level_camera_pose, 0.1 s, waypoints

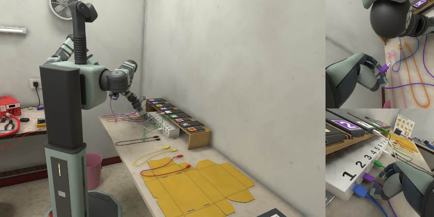R -68 617 1465, 42 89 19, 42 0 -91, 12, tips 14 22 91, 14 56 92, 5 36 62, -8 34 55. L -326 505 1546, 16 98 -12, -61 0 -79, 3, tips 16 -27 90, 16 -48 92, 6 -38 53, -8 -36 47. Base. Camera 647, 3 33 94, 100 -8 0
R483654616542589519542500409012t500500500i500500500m500500500r500500500 L419626637516598488439500421003t500500500i500500500m500500500r500500500 B500500500

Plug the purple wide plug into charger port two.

R482646614542589519542500409012t500501500i500499500r500500498 L418626636516598488439500421000t501493496i501507496
